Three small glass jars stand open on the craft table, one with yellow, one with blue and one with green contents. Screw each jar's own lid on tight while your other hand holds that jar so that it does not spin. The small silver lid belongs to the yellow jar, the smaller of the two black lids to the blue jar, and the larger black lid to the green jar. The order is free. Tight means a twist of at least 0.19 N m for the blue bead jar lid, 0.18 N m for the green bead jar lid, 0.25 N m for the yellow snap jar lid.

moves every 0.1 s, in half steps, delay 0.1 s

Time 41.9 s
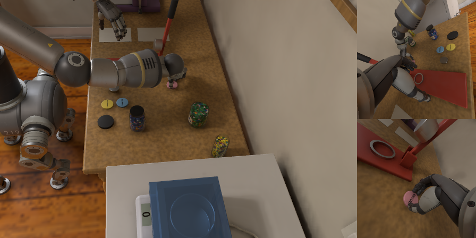C552 R509702449500600500521500598025t513521604i520558604m505559604r492535550l482534546e439638390 L452667475500600500421500562074t513504604i517417606m503417606r489417602l477420590e415648562

R442492451502466499500t500504499i500497500m500497500
R443496452502466499500t500498501i500502501m501501501r500499505l500499504
R463502468500478500500t500500501i500500501m501498501
R487500489t500501501i500497501m500497501
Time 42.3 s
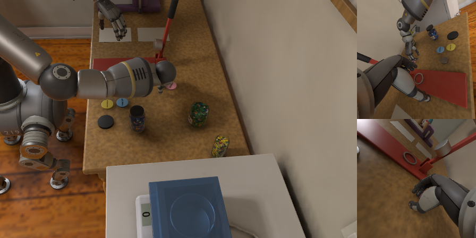C552 R497701438501600500498500600022t513522604i520557605m505557605r492534553l482533548e434638380 L452666475500600500421500562074t513504604i517417606m503417606r489417602l477420590e415648562

Rt500504500m500495500
Rt500504500i500495500m500495500
R500500500t500504500i500494500m500495500
Rt500503500i500494500m500495500
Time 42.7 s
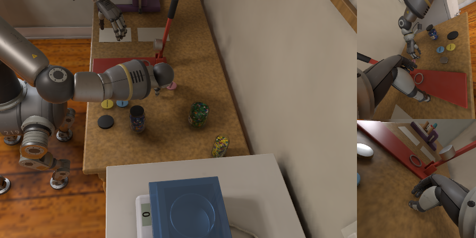C552 R497701438501600500496500600013t513526604i520553606m505551605r492534555l482533550e434638380 L452666475500600500421500562074t513504604i517417606m503417606r489417602l477420590e415648562

Rt500504500i500494500m500495500
Rt500504500i500494500m500495500
Ri500494500m500495500
Rt499500500i500499500m500502500
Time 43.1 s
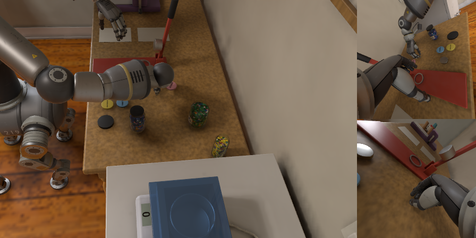C552 R497701438501600500496500600002t513530604i520545606m505545606r492534555l482533550e434638380 L452666475500600500421500562074t513504604i517417606m503417606r489417602l477420590e415648562

R504496502500504500500t500496500i500510500m500508499
R508490507500510500500t500492500i500512500m500512500
R515488514500518500500t500490500i500514500m500512500
R522488522500526500500t500489500i500512499m500511500
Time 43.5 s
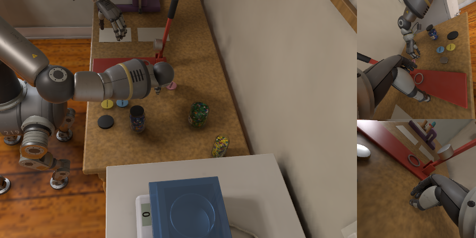C552 R498700439500600500501500600015t513526604i520553606m505554605r492534555l482533550e434637380 L452666475500600500421500562074t513504604i517417606m503417606r489417602l477420590e415648562

R528490525500528500500t500488500i500511499m500511500
R529494527500528500500t500488500i500511500m500511500
R529498527500526500500t500488500i500511500m500511500
R529500527500524500500t500491500i500508500m500508500
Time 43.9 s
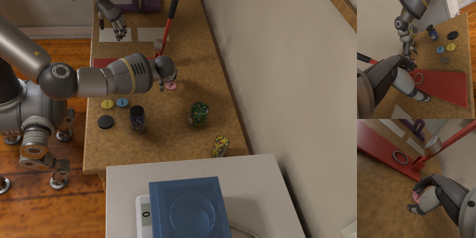C552 R504698445500600500522500598044t513511604i520568605m506568605r492534555l482533550e436637383 L452666475500600500421500562074t513504604i517417606m503417606r489417602l477420590e415648562

R528504525500522500500
R526512522500520500500
R519520517500514500500
R509526508500508500500t500502500i500499500m500499500
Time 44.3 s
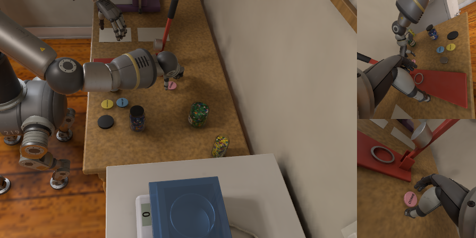C552 R510699450500600500537500593056t513505604i520574605m506574605r492534555l482533550e439637389 L452666475500600500421500562074t513504604i517417606m503417606r489417602l477420590e415648562

R502526503t500505500i500498500m500498500
R500520500t500502500i500499500m500499500
R500510500i500499500m500499500
hold
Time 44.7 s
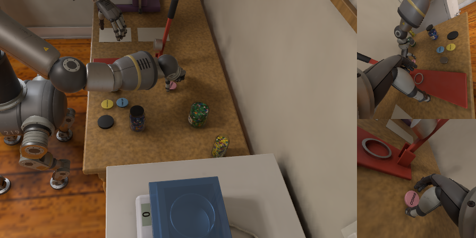C552 R510704450500600500539500592052t513508604i520572605m506572605r492534555l482533550e439639390 L452666475500600500421500562074t513504604i517417606m503417606r489417602l477420590e415648562

R500502500
Rt500501500i500499500m500499500
Rt500505500i500495500m500496500
Rm500495500
Rt500505500i500495500
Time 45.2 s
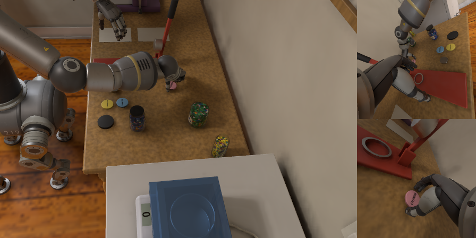C552 R510704451500600500539500592046t513510604i520568605m506570605r492534555l482533550e439639391 L452666475500600500421500562074t513504604i517417606m503417606r489417602l477420590e415648562

Rt500504500i500495500m500495500
Rt500504500i500495500m500495500
Rt500504500i500495500m500495500
Rt500499500i500498500m500495500
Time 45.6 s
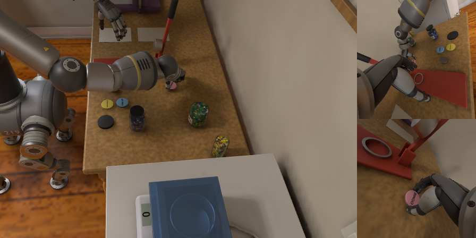C552 R510704451500600500539500592040t513511605i520564605m506564605r492534555l482533550e439639391 L452667475500600500421500562074t513504604i517417606m503417606r489417602l477420590e415648562

Rt500503500m500499500
Rt500509499i499497499m500498499r500500498l500500498
Rl501500498
Rt501509499i500496500m500497500r500500497
Rl501500498
Rr500500498
Rr500500498l500500498
hold
R496502498r500500498l500501498
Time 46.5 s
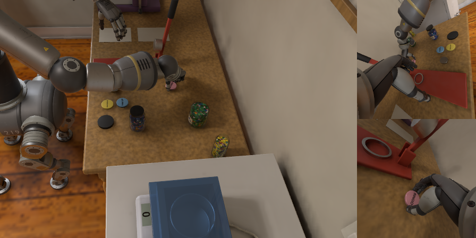C552 R510704450500600500539500592038t513512604i520563606m506564605r492533551l482533546e439639390 L452666475500600500421500562074t513504604i517417606m503417606r489417602l477420590e415648562

R492502491
R482502480
R472502472500498500500i499496499m500496499r499501499l500501499
R467502466500492500500
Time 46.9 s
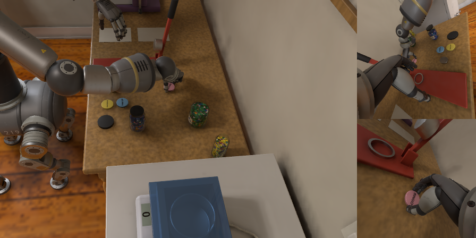C552 R507704447500600500538500592038t513513604i520563606m506564605r492534549l482534544e436639385 L452666475500600500421500562074t513504604i517417606m503417606r489417602l477420590e415648562

R464502465500486500500
R462502466500480500500
R459502466500476500500r500501499
R459502466500474500500
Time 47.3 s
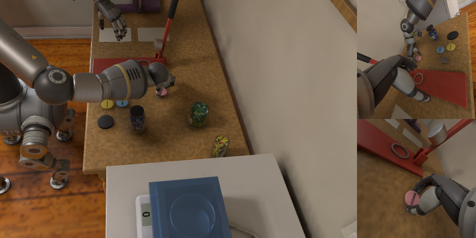C552 R499704440501600500525500597038t513513604i520563605m506564605r491535549l482535544e432639377 L452666475500600500421500562074t513504604i517417606m503417606r489417602l477420590e415648562

R460502467501474502500
R459502468499474503500
R459502468498474501500
R460502470500476500500
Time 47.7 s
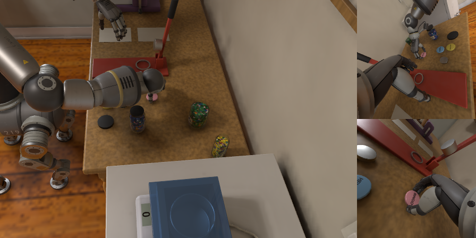C552 R490704433500600500506500600038t513513604i520563605m506564605r491535548l482535544e427638372 L452666475500600500421500562074t513504604i517417606m503417606r489417602l477420590e415648562

R461502472500478500500
R468502477500484500500
R474502483500488500500
R485502490
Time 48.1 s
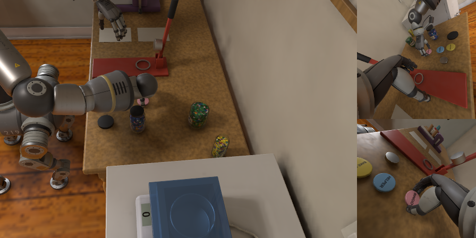C552 R483704428501600500494500600038t513513604i520563605m506564605r491535548l482535544e423637367 L452666475500600500421500562074t513504604i517417606m503417606r489417602l477420590e415648562

R493502495t500507499i500497499m500497499
Rt500503500i500499500m500499500
Rt500499500i500501500m500501500
hold
Rt500499500i500501500m500501500
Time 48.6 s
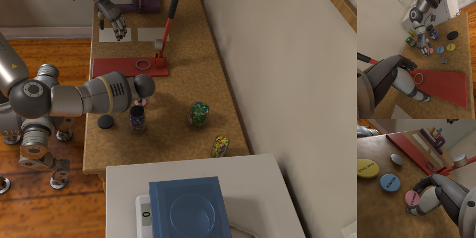C552 R482704427501600500493500600041t512511604i520564605m506565605r491535548l482535544e423637366 L452666475500600500421500562074t513504604i517417606m503417606r489417602l477420590e415648562

Ri500501500m500501500
Rt500498500i500503500m500503500
Rt500494500i500508500m500508500r500500501l500500501
Rt500492500i500510500m500510500r500499504l500499503
Ri499509500m500509500r500499503
Rt500499500
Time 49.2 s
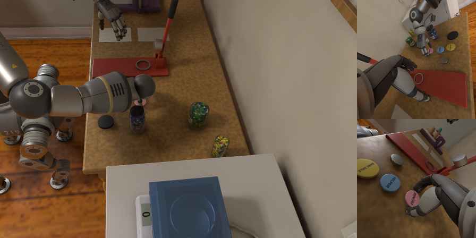C552 R482704427501600500493500600055t512505605i520573605m506572605r492534551l482534546e423637366 L452666475500600500421500562074t513504604i517417606m503417606r489417602l477420590e415648562

Rt500502500i499500500r500500502l500500501
Ri500497500l500500501
Rt500501500i501500500m499502500r500500504l501499503
Rt500506500i501498500m500497500r500500502
Rt501509500i500497500m500495500r500500499l501500499
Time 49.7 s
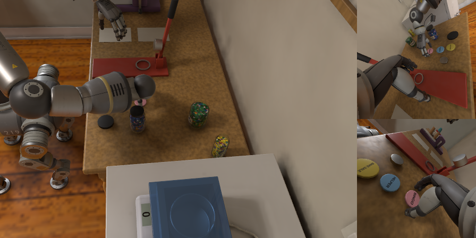C552 R482704427501600500493500600057t512505604i520574605m505576605r492534554l482533549e423637366 L452666475500600500421500562074t513504604i517417606m503417606r489417602l477420590e415648562

hold
R500498500m500497500
R500486500501498502500t500499500i500501500m500501500r500500501l500500501
R504466500t500493500i500503500m500504500
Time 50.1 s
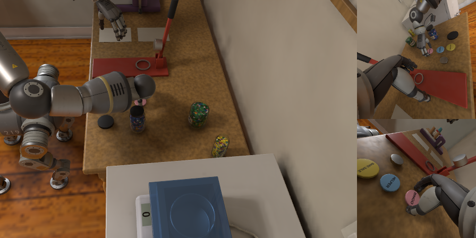C552 R482704427500600500493500600045t513513604i520571605m505571605r492534553l482533547e423637366 L452667475500600500421500562074t513504604i517417606m503417606r489417602l477420590e415648562

R508438502500500500500t500490500i500504500m500505500r500500502
R510420506t500493500r500500502l500500502
R513416506
R512430505
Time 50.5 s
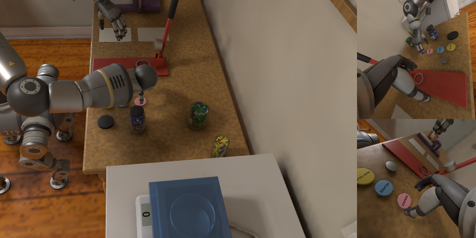C552 R484690428500600500493500600058t513504605i520575605m505575605r492534555l482533549e424631365 L452666475500600500421500562074t513504604i517417606m503417606r489417602l477420590e415648562

R506462503
hold
hold
hold
hold
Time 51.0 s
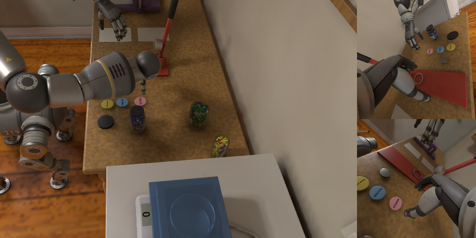C552 R485683429500600500493500600059t513504605i520575605m505576605r492534556l482533550e425629365 L452666475500600500421500562074t513504604i517417606m503417606r489417602l477420590e415648562

hold
R501502502
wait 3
Rt500499500i500501500
Rt500497500i500504500m500502500r500499502
Rt500493500i499507501m499506501r500498515l501498509
Rt500489499i498511499m499510500r498516539l500504528
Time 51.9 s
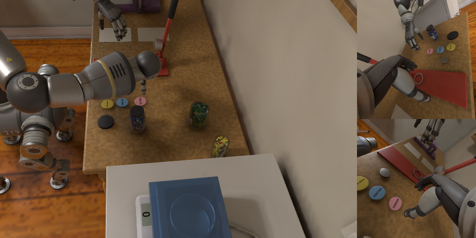C552 R485683429500600500493500600063t513502605i520578605m505577605r492533557l482533551e425629365 L452666475500600500421500562074t513504604i517417606m503417606r489417602l477420590e415648562

Rt500489498i498507499m498511500r497543544l496529539
Rt500493499i499506499m499508500r498552528l492552526
Rl494545508
Rr501516499l499526496
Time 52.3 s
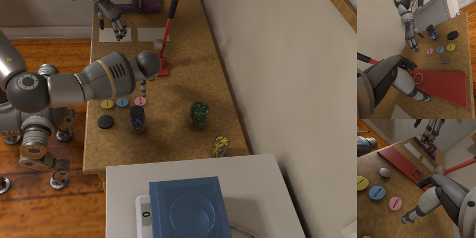C552 R485683429500600500493500600080t513490603i518588604m504589605r489576604l477570592e425629365 L452666475500600500421500562074t513504604i517417606m503417606r489417602l477420590e415648562

Rr500509498l501511496
Rr500506499
Rl500503499
Lt500501500i501499500m501499500r501503500
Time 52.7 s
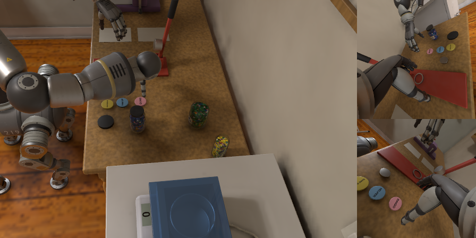C552 R485683429500600500493500600080t513489603i518589604m504590605r489589602l477586587e425629365 L452666475500600500421500562074t513504604i517417606m503417606r489417602l477420590e415648562

Lt500503500i502496500m501497500r501521497l501509502
Lt500505499i502495499m502495500r501542480l504535497
Lt500505499i502495499m502494500r502542460l506546476
Li501497499r503524459l504533459
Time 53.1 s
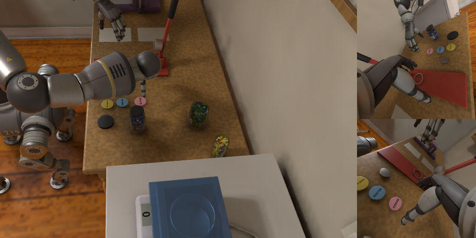C552 R485683429500600500493500600080t513489603i518589604m504590605r489590602l477588586e425629365 L452666475500600500421500562081t513508604i519413605m505413606r489452591l480446592e415648562

Ll501510467
Ll499499483
Ll500500496
R500496500500504504500t500502501i500494501m500497500r500497500l500498501 L501502497t500497501i500503501m500503500r500500499l501500497
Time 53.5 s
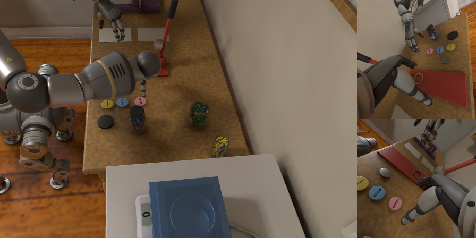C552 R485683429500600500493500600080t513489603i518589604m504590605r489590602l477588586e425629365 L452666475500600500421500562081t513511603i520412605m506410606r492466557l482468552e415648562

R506488499499512514500t500506501i500490501m500494500r500494500l500496503 L501504490500498500500t500494501i500506500m500506499
R517480493501522525500t500509501i500493501m500491500r500491500l500493504 L502508483t500491501i500509500m500509499
R534476478502536536500t500511501i500495500m500490500r500490500l500493504 L503514473500496500500t500490501i500510500m500510500
R545476462504548544500t500509501i500495500m500496500r500495500l500494503 L504518467t500490500i500509500m500511500
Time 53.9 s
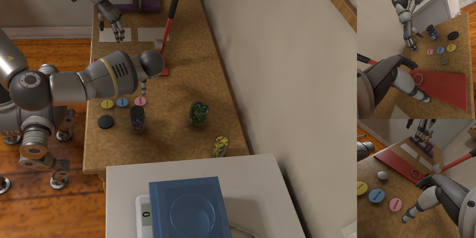C552 R487680428487599501505499600073t513496604i518580605m504582605r489582602l476583589e428628367 L452668472500600500420500561071t513503605i520421605m506418605r492466556l483468550e417650559

R553480448509554543500m500495500r500496500l500498501 L505518465500498500500t500496500i500505500m500506500
R557486439513556539500t500499500i500497500m500498499l500498501 L505518465500496500500t500497500i500503500m500505500
R560488436516558535500t500491498i500499500m499500500r500499500l500499500 L503520466i500499500m500501500
R559492434517560529500t500495499m500499500r500499500 L503520466500498500500t500492500i500503500m500504500r500500499
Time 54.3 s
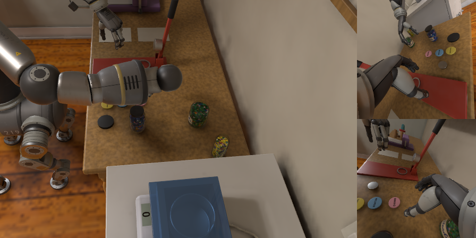C552 R498676417461590519543499590062t513501606i518575605m504576605r490577602l476578591e432628372 L453672465500600500419500558057t513496605i520428606m506427605r492466556l483468550e419652552

R556494433519562526500t500500499 L504520467500496500500t500501500i500500499m500501500
R553496432519564521500 L503522466t500499500i500501500m500501500
R553498432520564519500t500503500l500502499 L503522466
R550498434521566513500t500503500i500498500m500499500 L504522467499498498500t500498499
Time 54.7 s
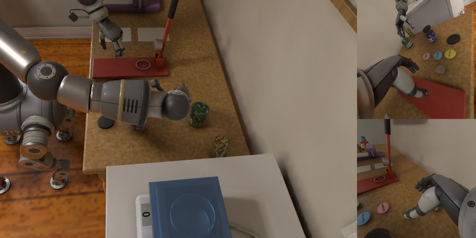C552 R510674404461577550579500561063t513500605i518575605m504576605r490576602l477575592e433629374 L454676458499600500418499557053t513494605i520428605m506429605r492466555l483468550e420655545

R546498436521566509500t501516500i500492500m500495499 L505524469t500499500
R544498436520566507500t500501500i500501500m499500500 L504524467500498500500
R542498441519568505500t500498499m500502500 L503524468500498500500
R539498448517564502500 L503526473500496500500e504506475
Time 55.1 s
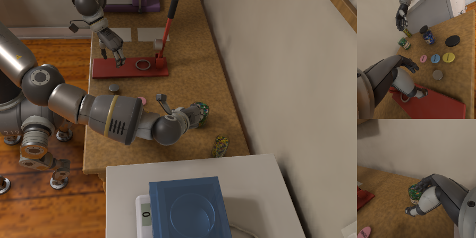C552 R521673391488565575599500516054t513507605i518573605m503574605r490576602l478574592e428632368 L455681451500600500417500556052t513493605i520429606m506429605r492466555l483468550e420658539

R532496456515558498500t500498500m500501500 L502522476
R529498462512552497500e470492469 L505520481
R528498465511552496500e479470471 L502522483
R529496462510556494500e488458475 L502524483
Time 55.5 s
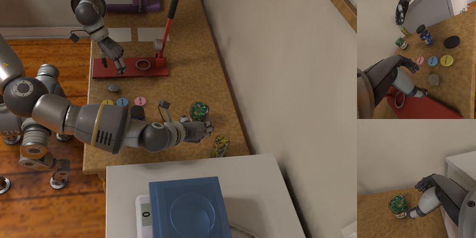C552 R529672382521557580597500474060t513503605i518576605m503576605r490576602l478574592e421629361 L456686446500600500416500554052t513493605i520429606m506429605r492466555l483468550e420659535

R528500461511560496500e491462480 L503524485
R529500462510566494500e496472489 L502524487
R528498465509566492500e501486497 L501524490
R524492470505562493500e505500504 L501520495
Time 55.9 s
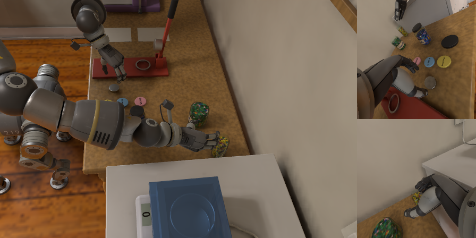C552 R536672374557549566576500435060t513503605i518576605m503576605r490576602l478574592e420624359 L456691443500600500416500554052t513493605i520429606m506429605r492466555l483468550e419661532

R518496478504552495500e508514509 L501514497
R510500490503530498500 L500508500
hold
hold
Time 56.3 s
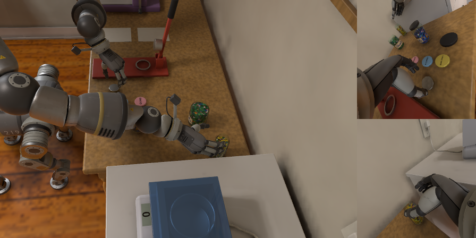C552 R540671369576545547553501415060t513503605i518576605m503576605r490576602l478574592e421625360 L456694442500600500416500554052t513493605i520429606m506429605r492466555l483468550e419662532

L500500500
R504508502 L502504499
R510522506 L500512500500498500500
R518542511498500501500e514542529 L500522500t500499500i500502500m500502500
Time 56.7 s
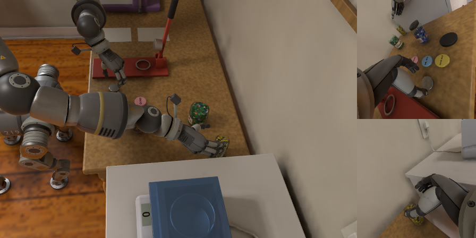C552 R540672370576545547553500415060t513503605i518576605m503576605r490576602l478574592e422627361 L456694442500600500416500554052t513493605i520429606m506429605r492466555l483468550e418662532

R528564516e522568550 L500534500i500500499m500501500
R532582519e528582569 L500538500t500490499i500504499m500505499r500500499l500499499
R531580517e530578580 L501534502t500499500i500501500m500502500r500500501l500499500
R524566514t500501500i500498500m500498500r500498500l499499500e528560581 L500524500t500498500i500504501m500504501r500500501
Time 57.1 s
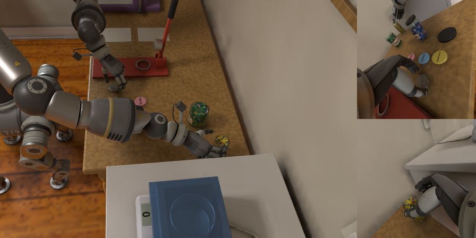C552 R546686373575546547553500415060t513503605i518576605m503576605r490576602l478574592e428642375 L456702442500600500416500554044t513488604i520431605m505432605r492466555l482467550e416665532

R515544510t500504500i500495500m500495500r500495500l499496500 L500514500t500497500i500505501m500504501
R507526505i500495500m500495500r500495500l499497500 Li500505500m500505500
R503512501i500495500m500495500r500495500l500500499 Lt500496500i500505500m500506500l500501500
R501506502t500503500i500495500m500495500r500495500l500502498 Lt500496500i500506500m500505500
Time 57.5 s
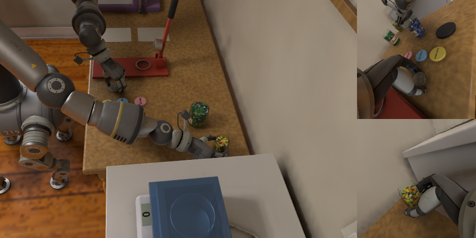C552 R549694375576546547553500415052t513506605i518571605m503571605r490571602l477568593e431648385 L456704442500600500416500554037t513486605i520436606m505437605r492466556l482467550e416665531

Rt500504500i500495500m500495500r500495500 Lt500501500i500506500m500505500
Ri500495500m500495500r500495500l499507498 Lt500495499i500503499m500503499
Rt500504500i500495500m500495500r500495500l499506499 Lt501479495i499508498m499508497r500500498l500499498
Rt500504500i500495500m500495500r500495500 Lt503465489i498514496m499513495l501500498
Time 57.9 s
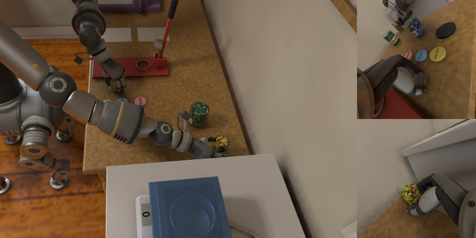C552 R549695375576545547553500415043t513510605i518565605m503565605r490565602l477574592e431648385 L456704442500600500416500554034t513486605i520440605m505440605r492466556l482468550e416665532

Rt499500500i500495500m500501500r500495500 Lt504463486i498517495m499516493r500500497l501500498
Rt500511498i500496499m500498499r500496500l500498500 Lt504464486i498519494m500518493l501500498
Rt502525495i500489498m500494499 Li498520494m500519493r500500498l500500498
Rt504538488i499483495m500490497r500495499l500497501 Lr500500498l500500498
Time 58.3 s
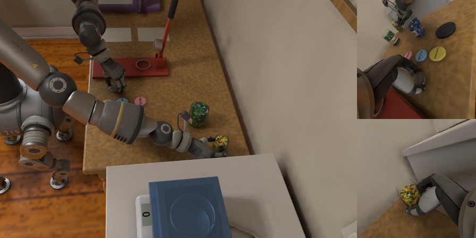C552 R549695375576545547553500415040t513511604i518563605m503564605r490560602l477574591e431648385 L456704442500600500416500554030t513483604i520440605m505440605r492466553l483467547e416665532

Ri499481494r500494498l500497501 Lt504464485r500500498l500500498
Rt503537488i499478494m501487497
R496492498i500478494l500499500 L500496500r499500498l500500498
R490480499t501537487r501496499e479496464 L497490499
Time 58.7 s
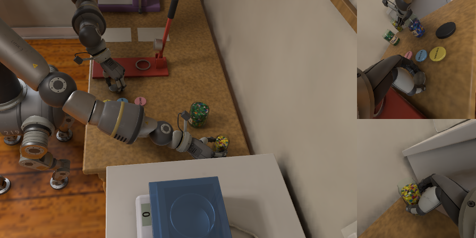C552 R549695375576546547553500415037t514513605i517563605m503563605r489559602l477571592e431648384 L456704442500600500416500554030t513483604i520440605m504440605r492466550l483467545e416665532

R477462504m500489497e458494439 L498478501r500500498l500499499
R460446511500500500500e444490424 L501468502
R443440526e434484418 L503454505
R427442542e433480423 L501442509
